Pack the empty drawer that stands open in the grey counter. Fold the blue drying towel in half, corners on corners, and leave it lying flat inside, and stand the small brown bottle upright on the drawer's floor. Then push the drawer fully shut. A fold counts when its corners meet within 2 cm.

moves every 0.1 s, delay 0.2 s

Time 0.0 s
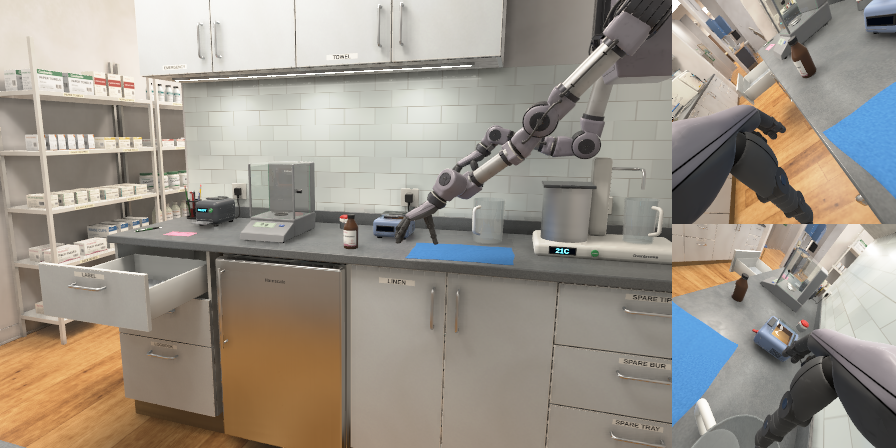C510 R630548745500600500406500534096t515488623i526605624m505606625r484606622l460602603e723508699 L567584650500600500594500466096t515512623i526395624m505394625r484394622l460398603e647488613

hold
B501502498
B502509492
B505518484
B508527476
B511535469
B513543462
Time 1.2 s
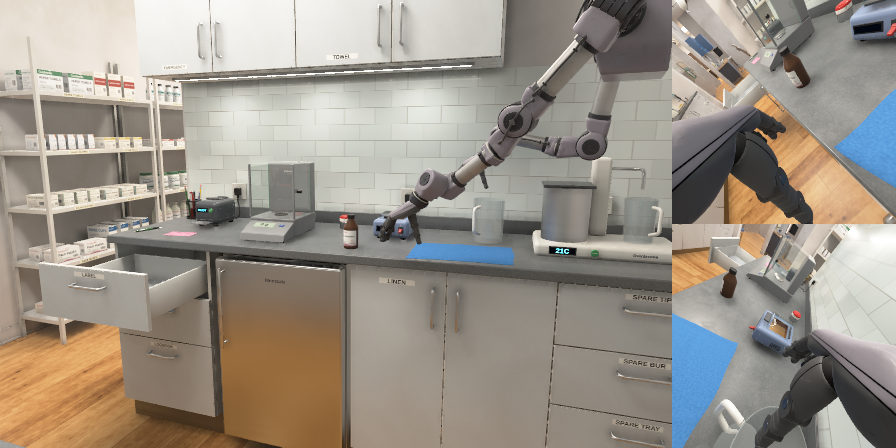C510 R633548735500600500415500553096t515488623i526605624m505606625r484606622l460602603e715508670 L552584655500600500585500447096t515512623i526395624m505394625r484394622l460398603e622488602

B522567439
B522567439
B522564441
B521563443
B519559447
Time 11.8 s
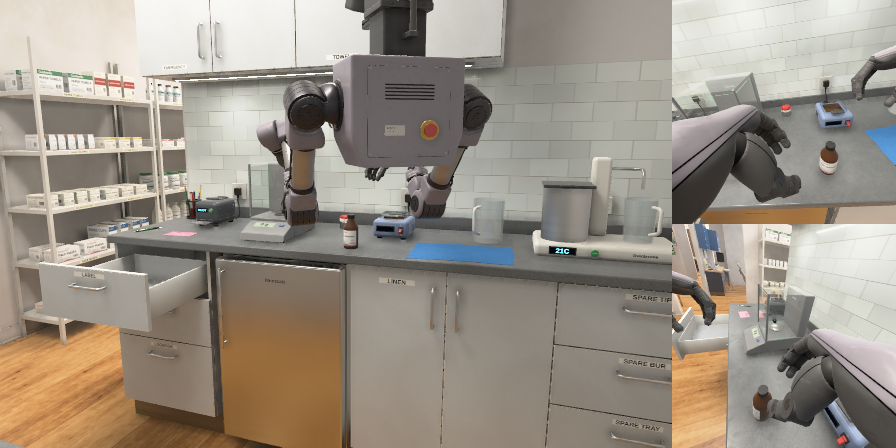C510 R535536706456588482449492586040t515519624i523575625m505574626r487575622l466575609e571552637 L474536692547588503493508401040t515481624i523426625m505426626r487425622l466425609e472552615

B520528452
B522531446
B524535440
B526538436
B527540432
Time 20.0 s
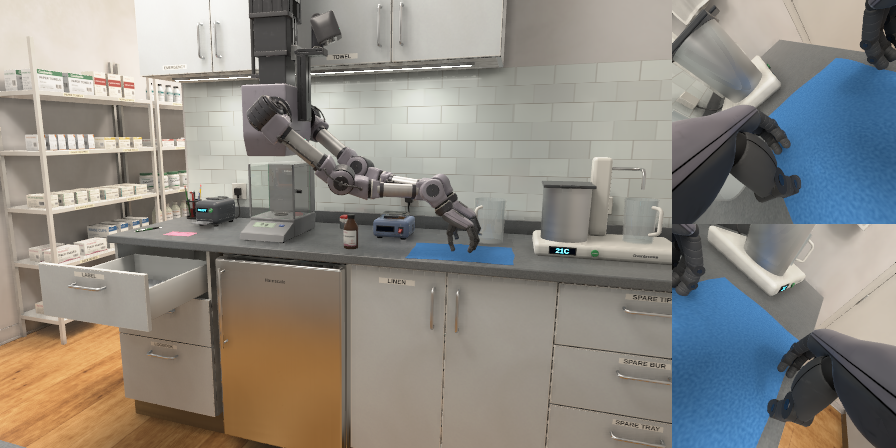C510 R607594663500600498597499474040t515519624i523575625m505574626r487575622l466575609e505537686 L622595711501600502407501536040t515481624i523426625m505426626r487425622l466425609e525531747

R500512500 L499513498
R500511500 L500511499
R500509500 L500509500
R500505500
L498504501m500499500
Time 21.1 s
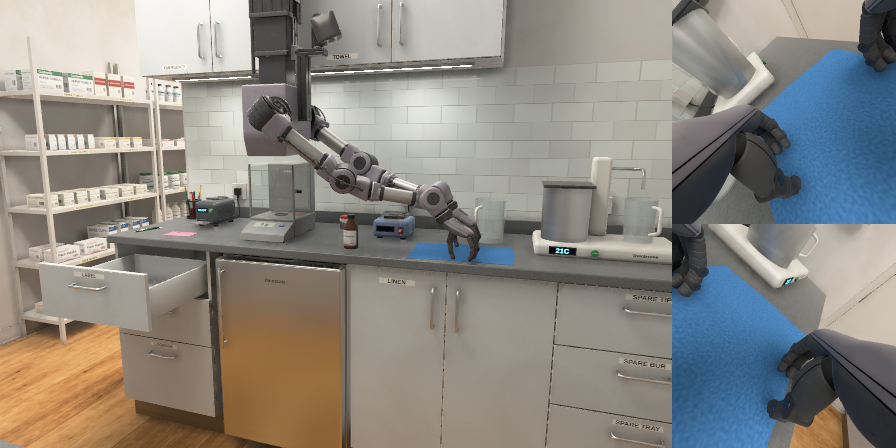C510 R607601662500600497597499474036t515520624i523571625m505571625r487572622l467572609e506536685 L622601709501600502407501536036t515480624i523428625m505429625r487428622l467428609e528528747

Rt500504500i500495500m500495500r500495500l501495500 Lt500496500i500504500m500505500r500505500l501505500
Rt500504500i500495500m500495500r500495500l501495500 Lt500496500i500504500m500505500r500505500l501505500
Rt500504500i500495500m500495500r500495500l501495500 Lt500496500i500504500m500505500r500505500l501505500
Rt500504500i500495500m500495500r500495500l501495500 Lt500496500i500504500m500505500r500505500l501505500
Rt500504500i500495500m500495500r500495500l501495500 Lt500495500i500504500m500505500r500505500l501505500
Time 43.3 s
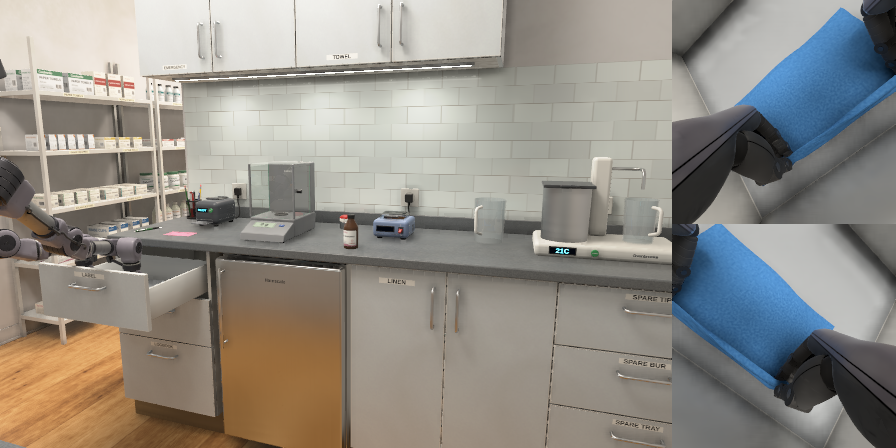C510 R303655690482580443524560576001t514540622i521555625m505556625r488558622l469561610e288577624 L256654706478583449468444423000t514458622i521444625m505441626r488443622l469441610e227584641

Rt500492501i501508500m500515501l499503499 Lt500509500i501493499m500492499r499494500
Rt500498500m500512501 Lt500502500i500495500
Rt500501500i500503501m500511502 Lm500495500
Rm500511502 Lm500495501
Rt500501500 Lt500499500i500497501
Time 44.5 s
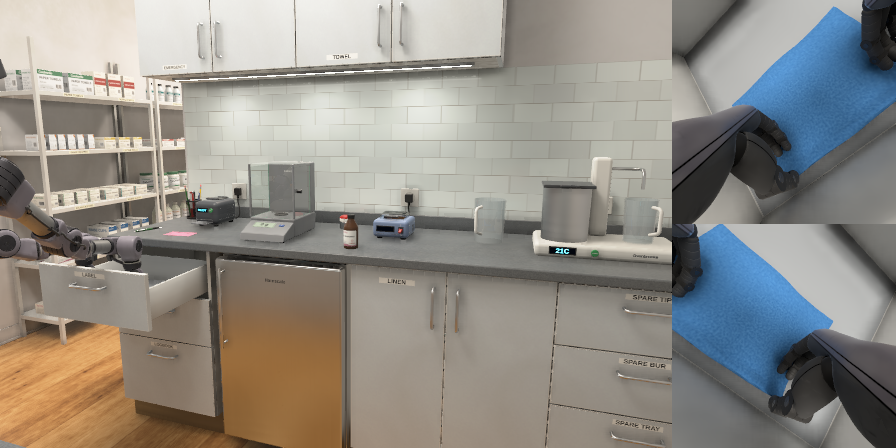C510 R303652690483581443524559577041t515521624i523575625m505578626r487573622l466573610e287578623 L256652707478583449468444423031t515475624i523429626m505428626r487431622l467431609e227585640

R502467502508498505500i500497500m500492499 L499467503504501493500m500504499
R504466501512497506500m500489499 L497466504506500489500i500502499
R506467500514497507500m500491499 L496467504507500487500
R506466501515497508500 L496467505507501487500
R507465502515496508500m500498500 L497465506507501487500
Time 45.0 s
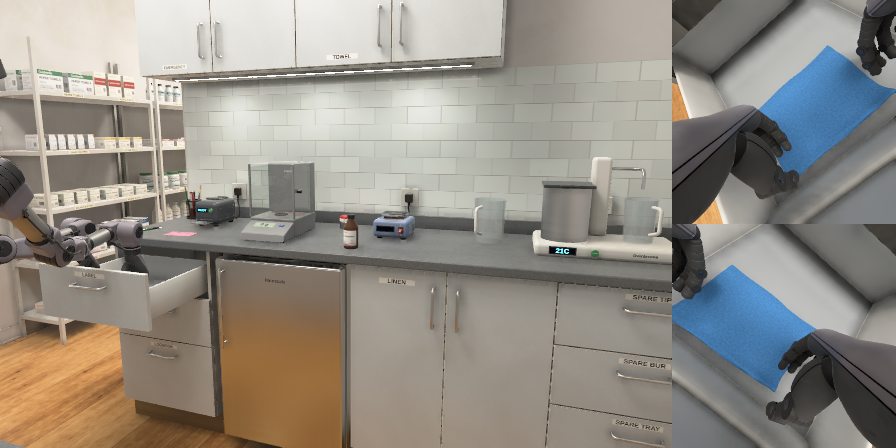C510 R304635691478586454517549585048t515516624i523578625m505580625r486578622l465578610e285586616 L256635708489589455461455420028t515475624i522431625m505432625r487431622l467431609e225590635

R507467502515496508500 L497466506506500487500
R507466502515497508500 L496467505507500486500
R508468501514497508500 L496468504507501487500
R512469499514497508500 L494470503507501487500
R518470496515497506500 L492470503506500487500
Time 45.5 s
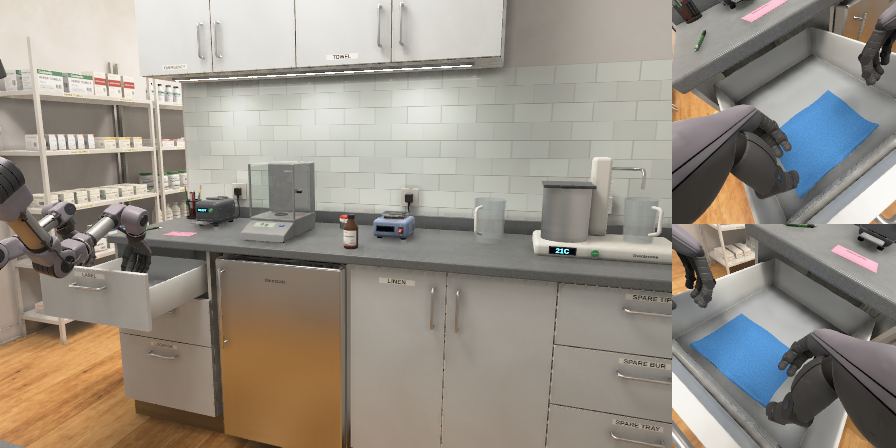C510 R307617693468592479506524597047t515516624i523578625m505577625r486578622l465578610e290591610 L255617711512594468451477416028t515475624i522432625m505432625r487431622l467431609e219594633

R527469491513497500500 L488470501504500490500
R535468487511498494500 L485470498503501493500
R541469485510499491500 L483471498503501495500
R543472483509499490500 L482474496502501495500
R543474481509499491500 L481476494502502495500
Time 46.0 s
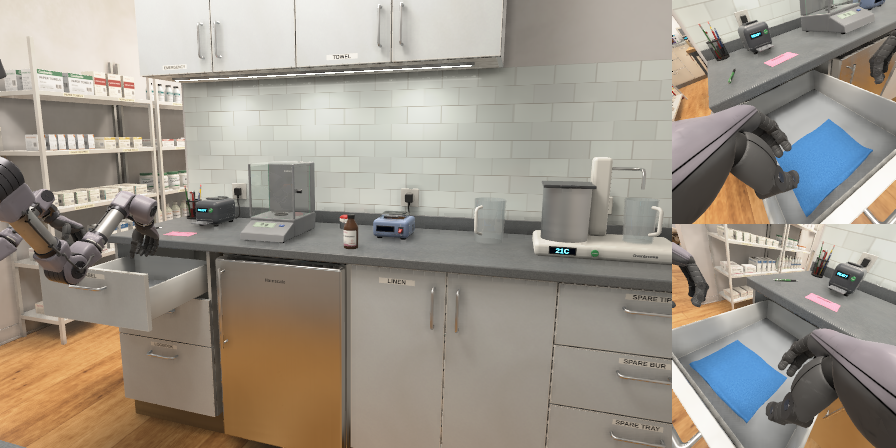C510 R320600689468595500501501600047t515516624i523578625m505577625r486578622l465578610e304595604 L250601712528593477447495415028t515475624i522432625m505432625r487431622l467431609e209596636

R541474480509499491500 L481477493502502495500
R538472478508498491500 L481476490502501495500
R534470477508497490500 L481476487502502496500
R527470476507495489500 L483477484502504498500
R521470476505493487500 L484479482501506500500
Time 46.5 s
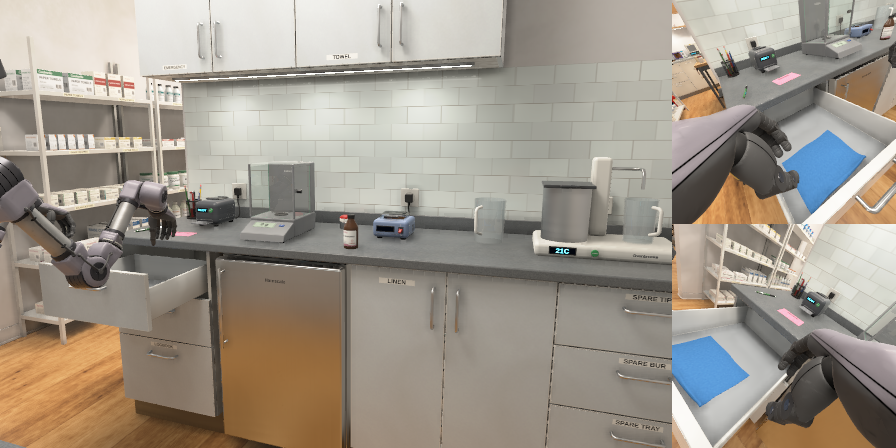C510 R343585679486598515496485599047t515516624i523578625m505577625r486578622l465578610e327594592 L240587708536591480445503416028t515475624i522432625m505432625r487431622l467431609e194598639

R517470476504491486500 L485479481501507501500
R515469475504491486500 L486479479502507502500
R512469473504491487500 L486480476502507502500
R510470473503492487500 L487482476502507501500
R508475478503493489500 L489484480501506501500
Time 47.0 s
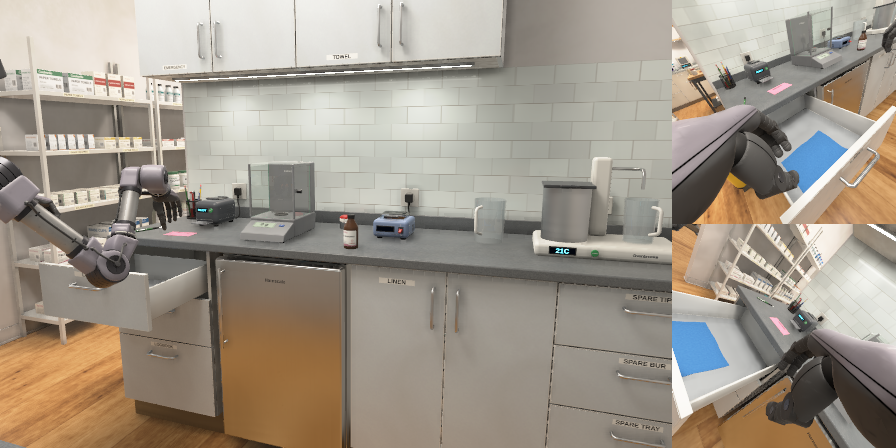C510 R354568666508597524477478595047t515516624i523578625m505577625r486578622l465578610e347585577 L231576698533592480436506423028t515475624i522432625m505432625r487431622l467431609e180596642

R505483486502495494500 L493489487500504500500
R503491493501498497500 L496494494500502500500
R501497498
hold
hold
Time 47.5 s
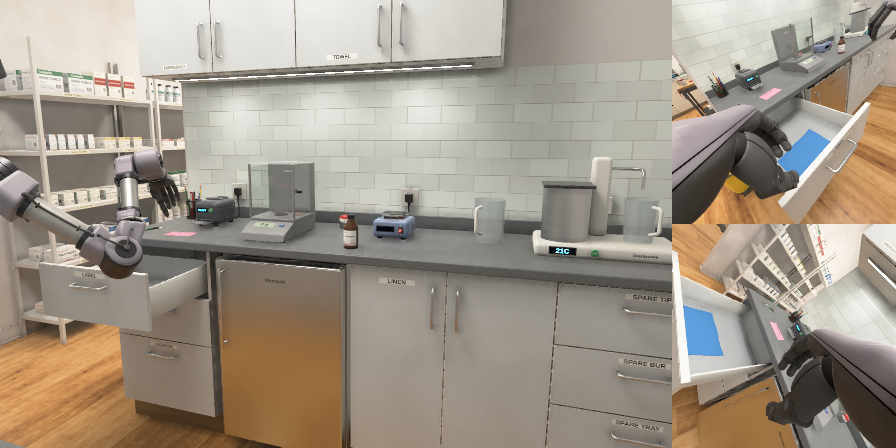C510 R357559657519594529466479592047t515516624i523578625m505577625r486578622l465578610e358577566 L227570690530593480431507428028t515475624i522432625m505432625r487431622l467431609e169593644

R501500500
hold
L500500500 B502500499
B510499498
B520499496
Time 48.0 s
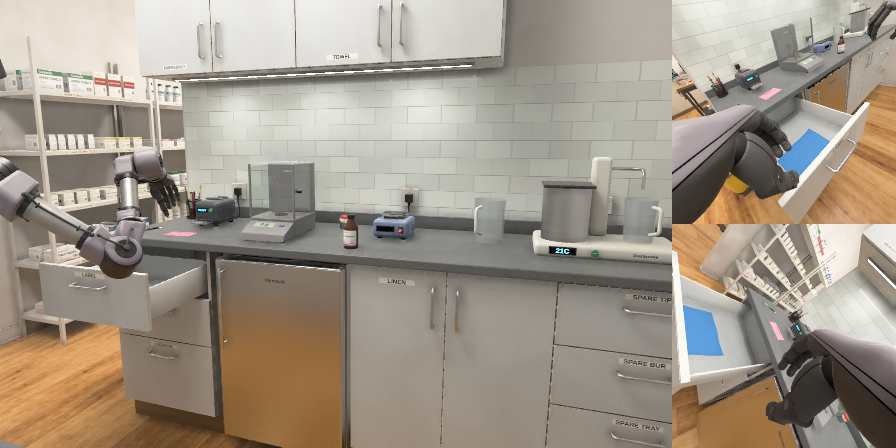C510 R358559658519594529466479592047t515516624i523578625m505577625r486578622l465578610e358577567 L227570690530593479431506428028t515475624i522432625m505432625r487431622l467431609e169593644

B531498494
B540498491
B549497489
B556496488
B561496487
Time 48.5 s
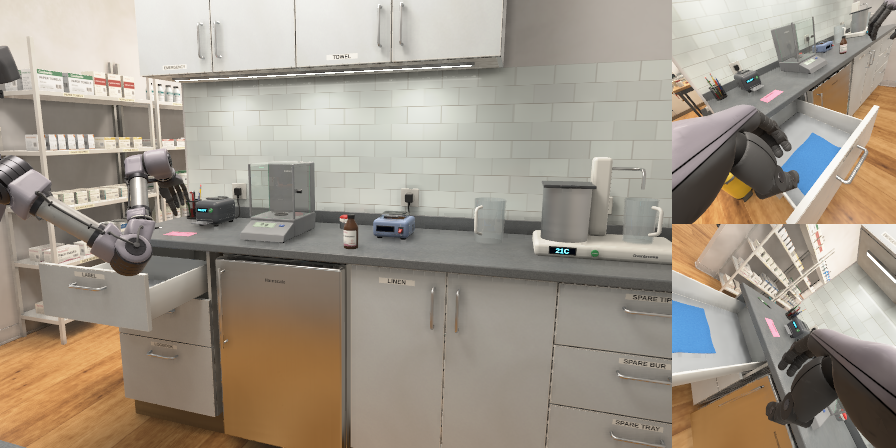C510 R366559668519594528468479592047t515516624i523578625m505577625r486578622l465578610e365577579 L236570704529593479429506430028t515475624i522432625m505432625r487431622l467431609e178593662

B566496486
B569495485
B568495485
B567495485
B564496486
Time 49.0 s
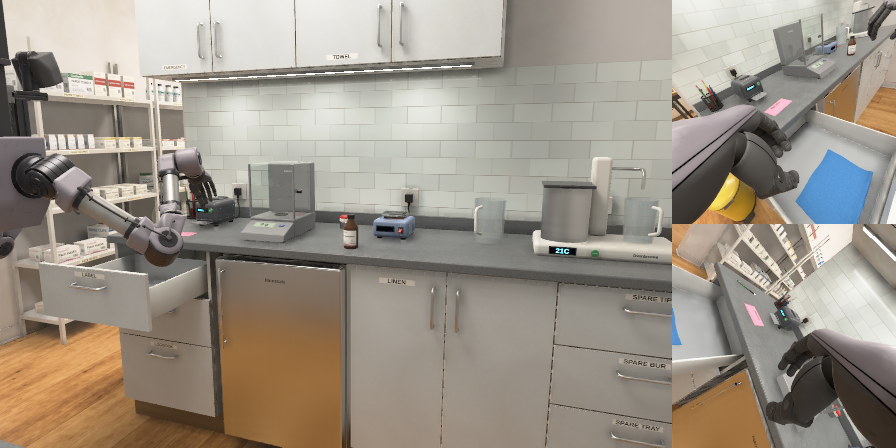C510 R385559693521594527473479594047t515516624i523578625m505577625r486578622l465578610e381577604 L257570735528593477425506434028t515475624i522432625m505432625r487431622l467431609e199593696

B559496488
B552497489
B544497490
B536498492
B526499495
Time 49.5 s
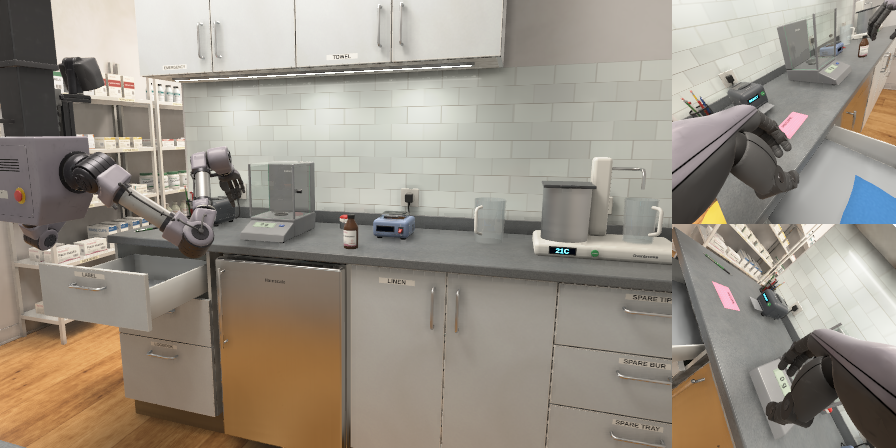C510 R405559714522594526478479595047t515516624i523578625m505577625r486578622l465578610e395577625 L279570763527593476422506437028t515475624i522432625m505432625r487431622l467431609e218593726

B517499497
B507498498
B504492495
B506480489
B512467481
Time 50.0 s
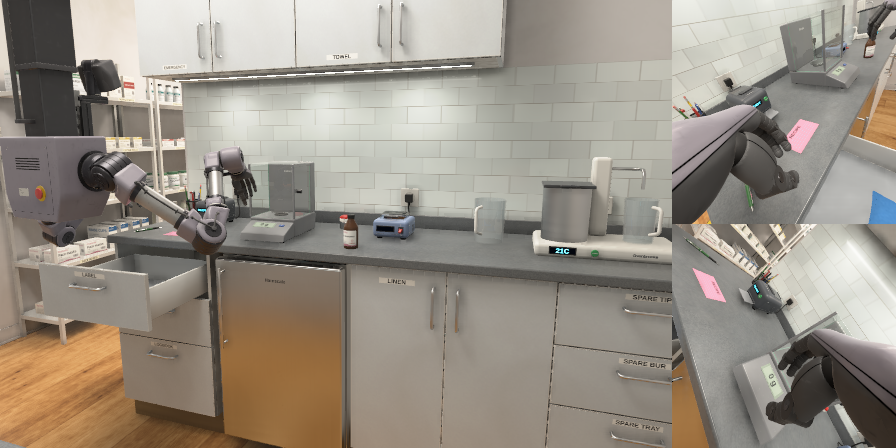C510 R412559721523594526479479595047t515516624i523578625m505577625r486578622l465578610e400577630 L287570771527593475421506439028t515475624i522432625m505432625r487431622l467431609e224593733

B516456475
B519447471
B520443469
B520442468
B519447470
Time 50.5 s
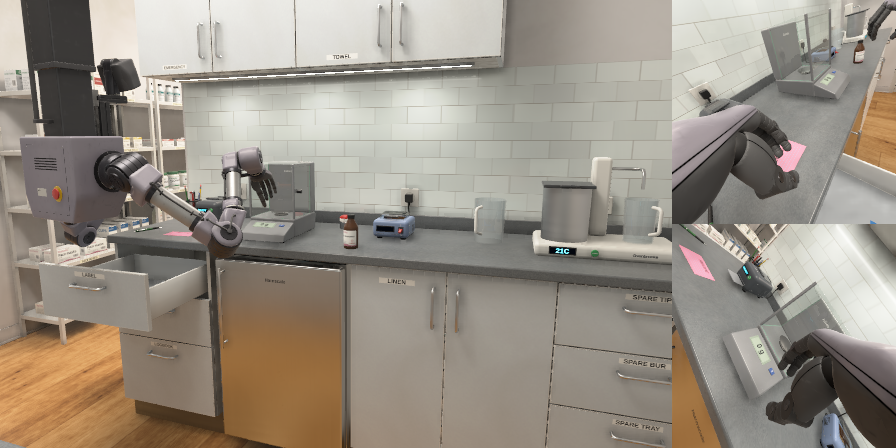C510 R440559705525594524487479597047t515516624i523578625m505577625r486578622l465578609e423577613 L319570766525593473416506445028t515475624i522432625m505432625r487431622l467431609e258593733

B517452473
B514461478
B509474485
B505487492
hold
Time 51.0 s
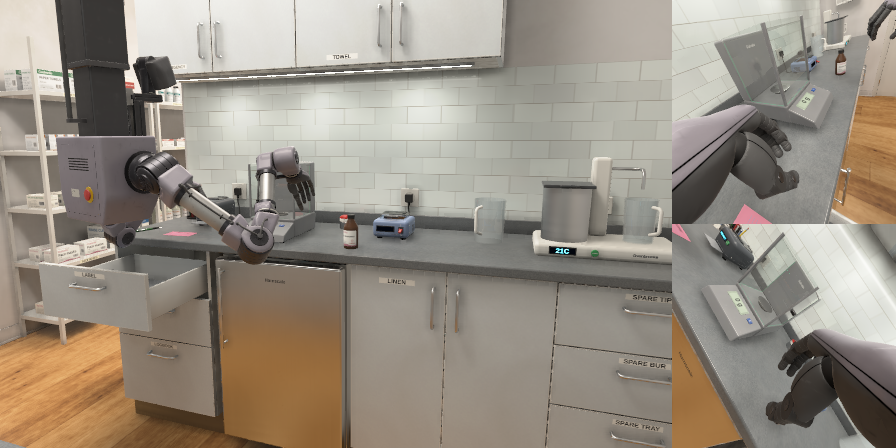C510 R472558683527594521497479598047t515516624i523578625m505577625r486578622l465578610e444576596 L359570755522593471411506454028t515475624i522432625m505432625r487431622l467431609e290593730

hold
hold
hold
hold
hold
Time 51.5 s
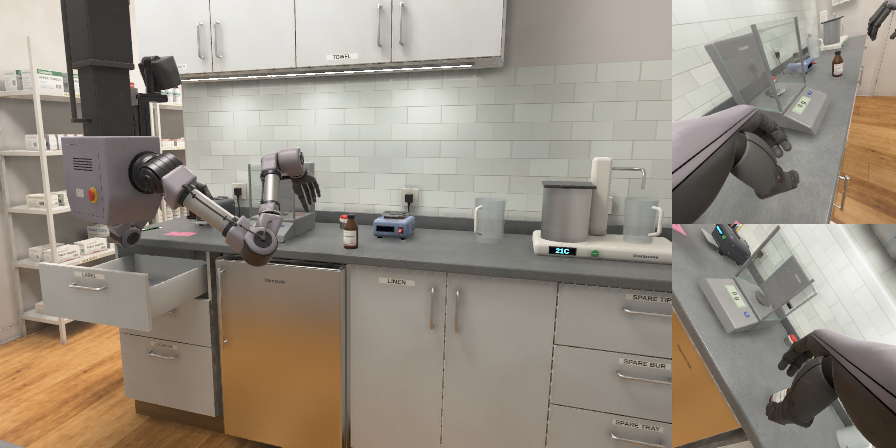C510 R473559682527594521498479598047t515516624i523578625m505577625r486578622l465578609e445577596 L360570755522593471411506455028t515475624i522432625m505432625r487431622l467431609e291593730

hold
R507500505499500501500
R516500511498500503500
R526500520496500505500
R534500526495500506500
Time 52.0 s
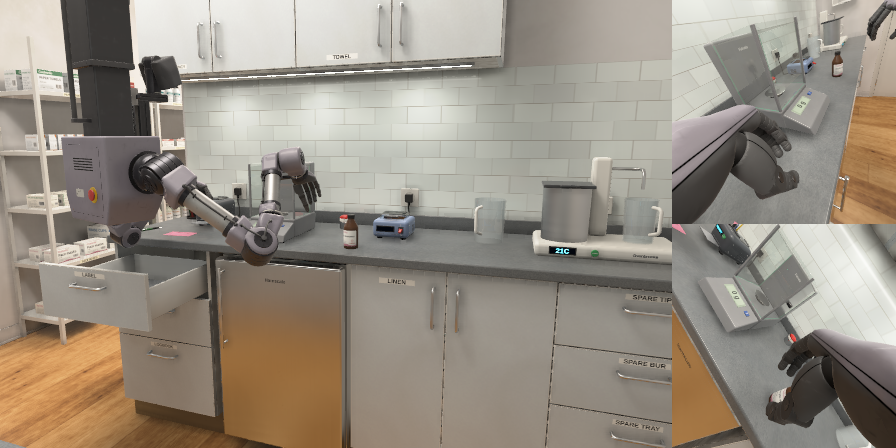C510 R476559683526594520498480598047t515516624i523578625m505577625r486578622l465578610e445578602 L360570755522593471411506455028t515475624i522432625m505432625r487431622l467431609e291593730

R539500531494500507500
R541501532494500508500
R542501533493500508500
R542501532493500507500
R536500528494500506500
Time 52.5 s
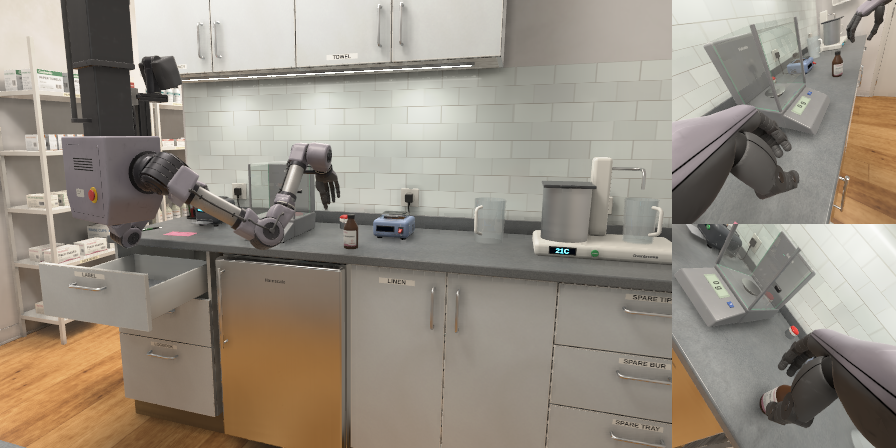C510 R495560697512599511500489599047t515516624i523578625m505577625r486578622l465578610e446567635 L360570755522593471411506455028t515475624i522432625m505432625r487431622l467431609e291593730

R533500524495500505500
R527500520496501503500
R521501515497501502500
R513501509
R506500504
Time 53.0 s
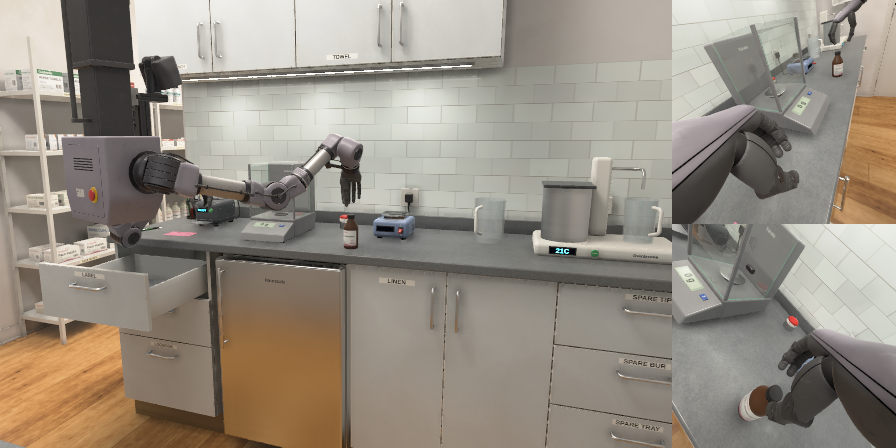C510 R511560710500600501500499600047t515516624i523578625m505577625r486578622l465578610e448539653 L361570755522593471411507455028t515475624i522432625m505432625r487431622l467431609e291593730

R502500501500500500500
R501500500500500500500
hold
hold
hold
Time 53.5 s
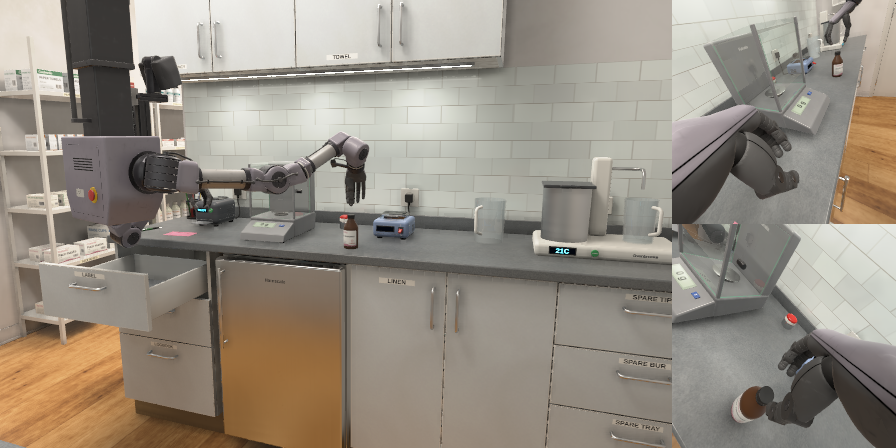C510 R513560712500600500500500600047t515516624i523578625m505577625r486578622l465578610e448534654 L361570755522593471411506455028t515475624i522432625m505432625r487431622l467431609e291593730

R500500499
hold
hold
hold
R500509500
R500519500
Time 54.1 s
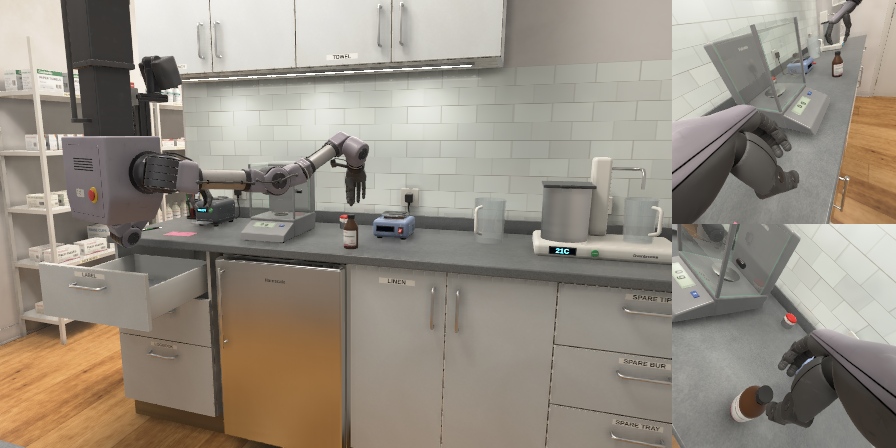C510 R514560712500600500500500600047t515516624i523578625m505577625r486578622l465578610e448535653 L361570755522593471411506455028t515475624i522432625m505432625r487431622l467431609e291593730

R500525500
R500524500
R500522500
R501517500
R500510500
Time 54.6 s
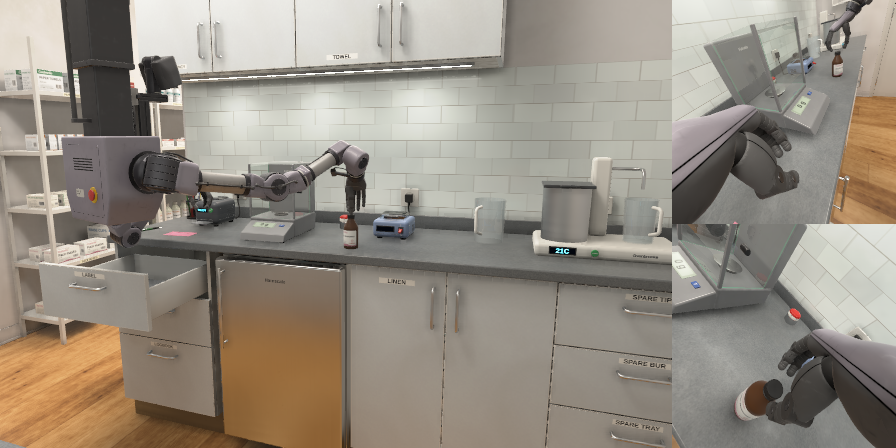C510 R514571712500600500500500600047t515516624i523578625m505577625r486578622l465578610e447542652 L361570755522593471411506455028t515475624i522432625m505432625r487431622l467431609e291593730

R500504500
hold
hold
hold
hold
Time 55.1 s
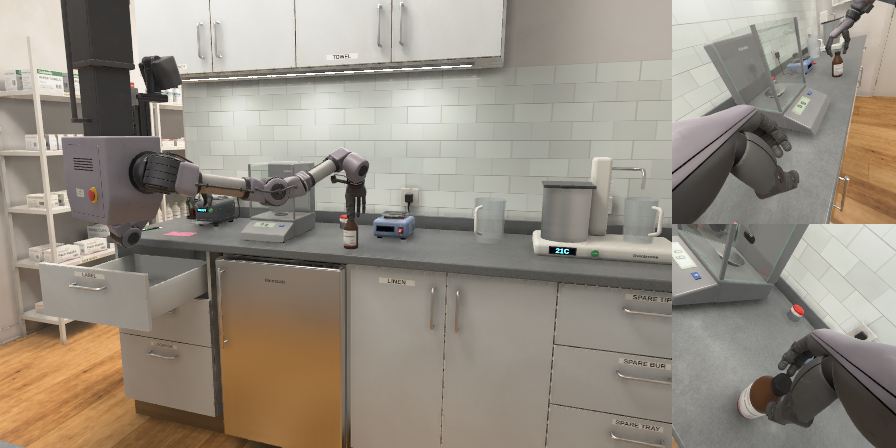C510 R514574712500600500500500600047t515516624i523578625m505577625r486578622l465578610e447544652 L361570755522593471411506455028t515475624i522432625m505432625r487431622l467431609e291593730

R500499501
hold
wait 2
Rt500503500i500497500m500497500r500496500l501497500
Rt500505500i500496500m500495500r500494500l501496500
Ri500496500l501496500
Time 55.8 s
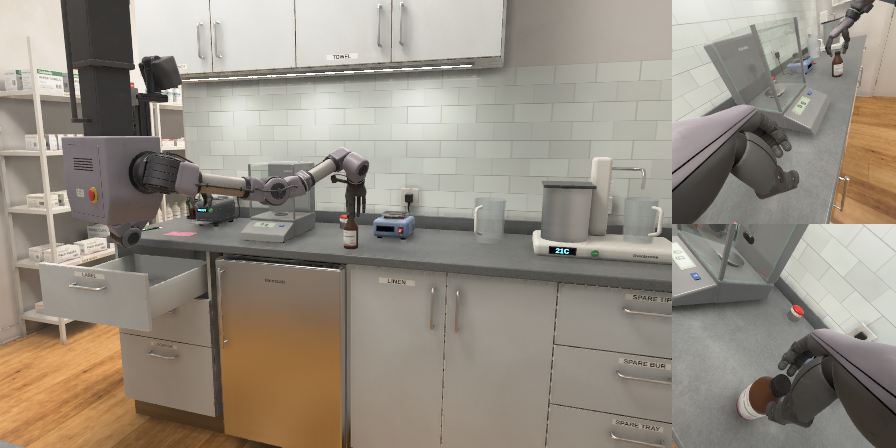C510 R514574712500600500500500600046t515516624i523577625m505577625r487577622l466577609e447543652 L361570755522593471411506455028t515475624i522432625m505432625r487431622l467431609e291593730

Rt500504500i500496500m500495500r501494499l501496500
Rt500504500i500496500m500495500r501494500l501496500
Rt500504500i500496500m500495500r501494500l501496500
Rt500504500i500496500m500495500r500495500l501495500
Rt500504500i500496500m500495500r501494500l501495500
